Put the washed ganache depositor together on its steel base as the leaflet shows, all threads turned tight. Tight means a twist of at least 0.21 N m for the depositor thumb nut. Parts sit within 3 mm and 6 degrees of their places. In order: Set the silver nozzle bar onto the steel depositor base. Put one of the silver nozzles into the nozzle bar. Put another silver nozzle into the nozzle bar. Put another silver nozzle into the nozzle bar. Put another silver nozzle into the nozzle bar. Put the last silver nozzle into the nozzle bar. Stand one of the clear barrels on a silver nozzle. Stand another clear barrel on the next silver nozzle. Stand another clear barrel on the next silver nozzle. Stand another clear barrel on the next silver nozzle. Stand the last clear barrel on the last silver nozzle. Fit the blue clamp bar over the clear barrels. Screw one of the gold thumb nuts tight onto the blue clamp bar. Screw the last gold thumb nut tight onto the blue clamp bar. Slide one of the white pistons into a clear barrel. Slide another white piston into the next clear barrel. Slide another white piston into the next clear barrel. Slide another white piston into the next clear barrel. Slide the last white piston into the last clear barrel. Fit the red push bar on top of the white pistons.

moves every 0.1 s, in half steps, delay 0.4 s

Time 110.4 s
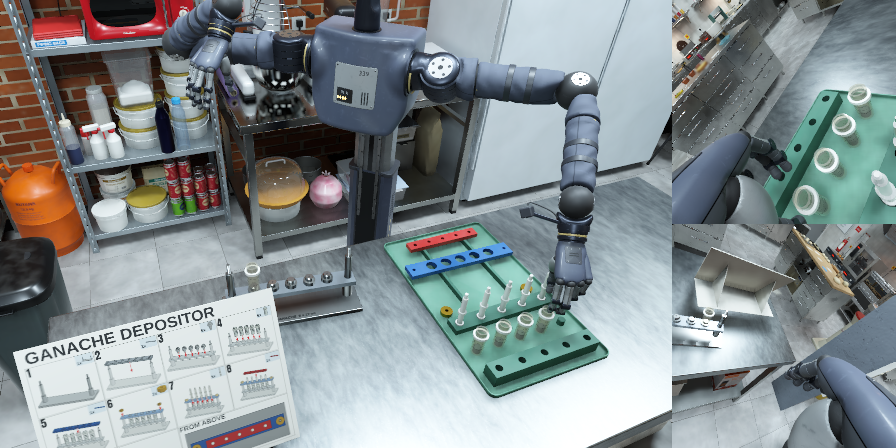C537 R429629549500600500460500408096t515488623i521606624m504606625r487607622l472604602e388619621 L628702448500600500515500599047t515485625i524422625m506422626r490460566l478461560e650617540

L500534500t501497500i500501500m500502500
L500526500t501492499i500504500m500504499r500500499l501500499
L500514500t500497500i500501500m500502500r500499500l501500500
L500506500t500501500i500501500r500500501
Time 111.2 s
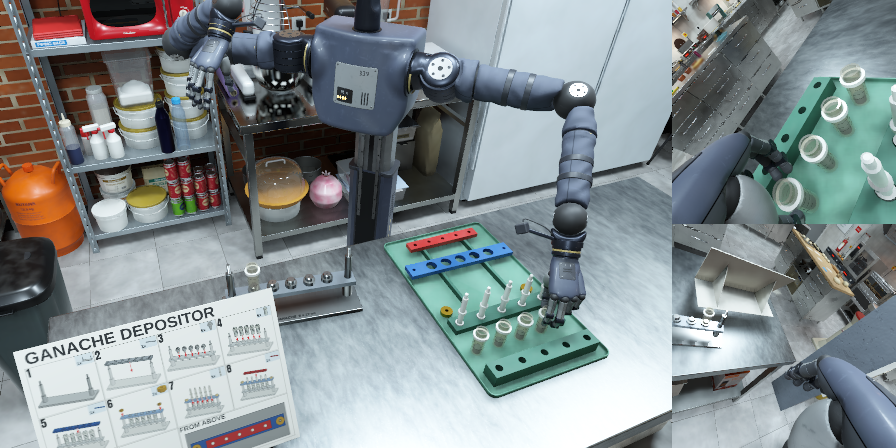C537 R429629549500600500460500408096t515488623i521606624m504606625r487607622l472604602e388619621 L628713447500600500515500599039t515479624i524425625m506425625r490460565l479461559e649621536

Lt500495500i500505500m500505500
Lt500496500i500505500m500505500
Lt500496500i500505500m500505500
Lt500501500i500505500m500501500
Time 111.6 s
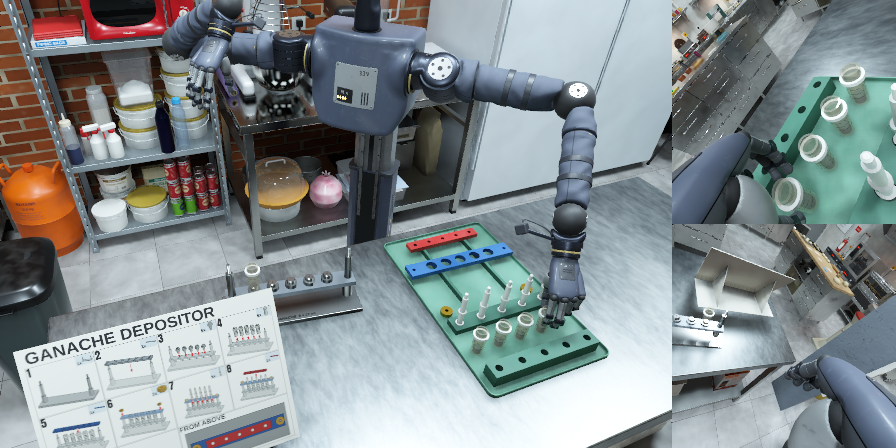C537 R429629549500600500460500408096t515488623i521606624m504606625r487607622l472604602e388619621 L628713447500600500515500599038t515480624i524427625m506427625r490460566l479461560e649621536

Lt500496499i500501499m500501499
Lt501490498i499503499m500504499r500500498l500499498
Lt501485497i499504499m500506498r500500497l500500497
Lt501489498i499504499m500505498r500500497
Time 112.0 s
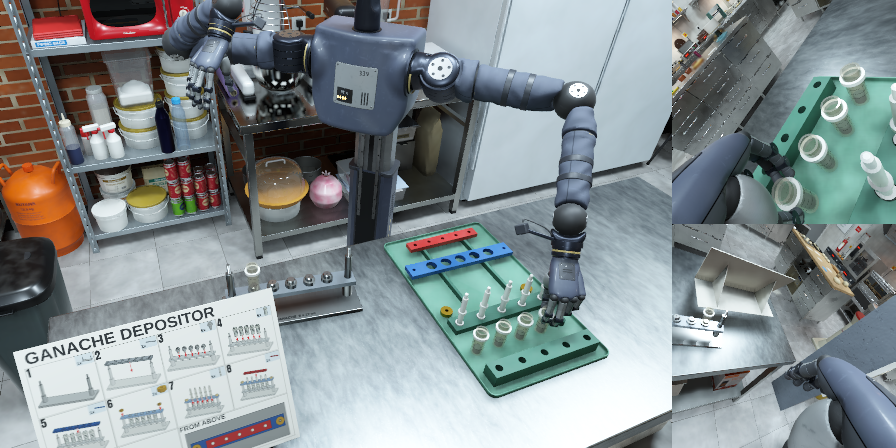C537 R429629549500600500460500408096t515488623i521606624m504606625r487607622l472604602e388619621 L628713447500600500515500599030t515477625i524432626m506432626r490460566l479461560e649621536

Li500505499m500506498r500500497l501500497
Lr500500497
Lr500500497l501499498
Lr500500497l500500498
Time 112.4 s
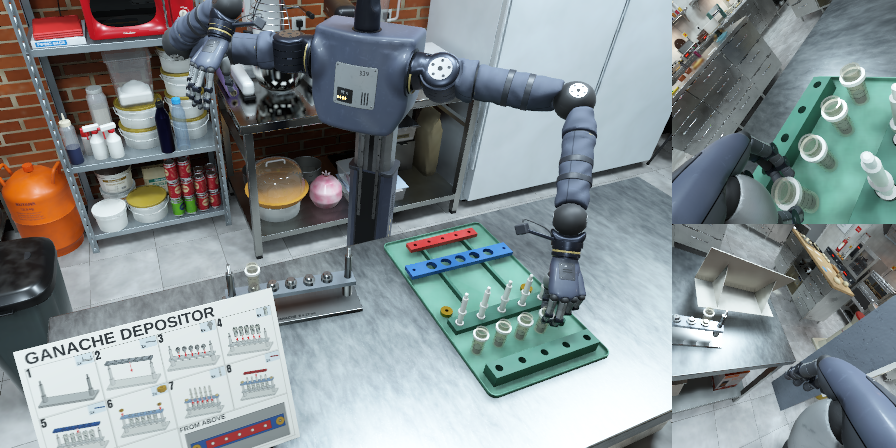C537 R429629549500600500460500408096t515488623i521606624m504606625r487607622l472604602e388619621 L628713447500600500515500599028t515475624i524432625m506432625r490460564l479461557e649621536

hold
L500482502r500499497l500500498
L500454502
L500426500
L500406500r499499499l500499499
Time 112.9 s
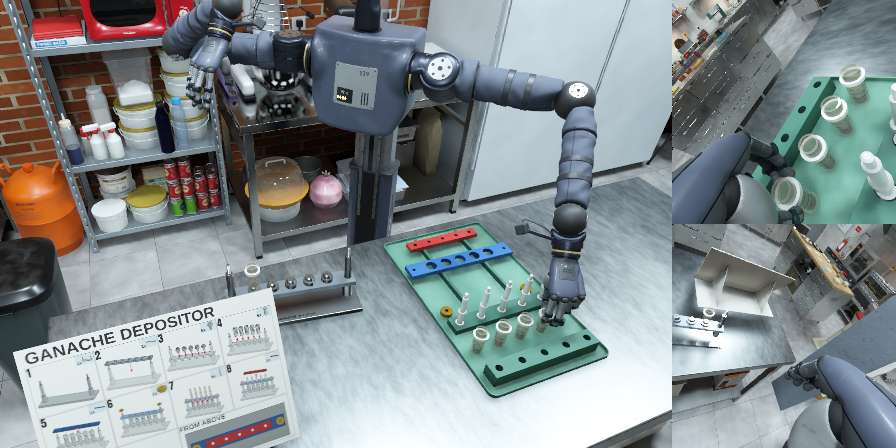C537 R429629549500600500460500408096t515488623i521606624m504606625r487607622l472604602e388619621 L628713447500600500515500599028t515476624i524433625m507432625r490460560l479460554e649621536

L492396502
L480396503
L458410504500498500500t501488497i499505499r500499499l500499499
L428432504t501487497i499506499m499507498
